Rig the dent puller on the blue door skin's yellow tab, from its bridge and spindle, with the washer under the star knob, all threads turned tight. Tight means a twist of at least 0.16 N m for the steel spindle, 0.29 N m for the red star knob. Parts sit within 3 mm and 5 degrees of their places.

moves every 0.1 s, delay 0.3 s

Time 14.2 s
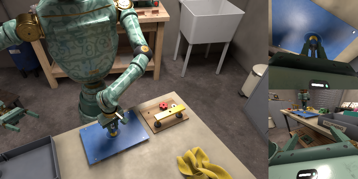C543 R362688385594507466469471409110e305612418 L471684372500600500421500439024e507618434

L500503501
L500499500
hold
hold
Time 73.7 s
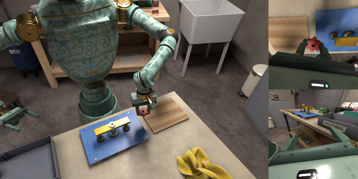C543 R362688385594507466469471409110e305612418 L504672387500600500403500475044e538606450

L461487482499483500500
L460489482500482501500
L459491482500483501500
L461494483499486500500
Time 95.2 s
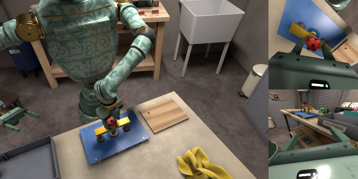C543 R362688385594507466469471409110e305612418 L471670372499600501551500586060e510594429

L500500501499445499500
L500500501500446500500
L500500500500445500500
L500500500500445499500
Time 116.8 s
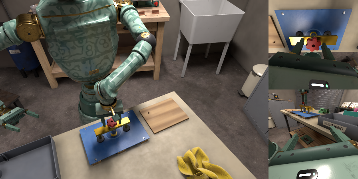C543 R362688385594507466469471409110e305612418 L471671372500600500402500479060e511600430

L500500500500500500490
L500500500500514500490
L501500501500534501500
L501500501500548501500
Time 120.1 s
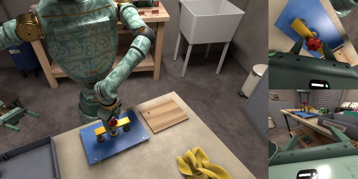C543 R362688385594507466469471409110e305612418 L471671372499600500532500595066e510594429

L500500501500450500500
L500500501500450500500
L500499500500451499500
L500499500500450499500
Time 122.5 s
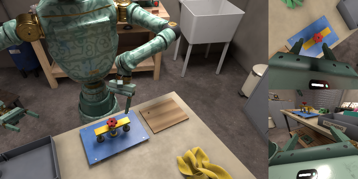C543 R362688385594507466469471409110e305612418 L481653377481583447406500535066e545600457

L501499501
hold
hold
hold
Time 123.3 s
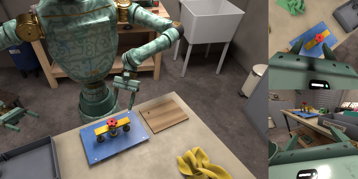C543 R362688385594507466469471409110e305612418 L483651379477576440407500536066e548602462

hold
hold
hold
hold
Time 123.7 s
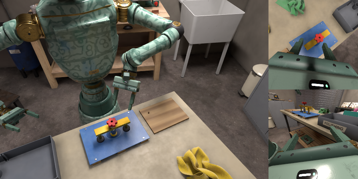C543 R362688385594507466469471409110e305612418 L483651379477576440407500536066e548602462

done
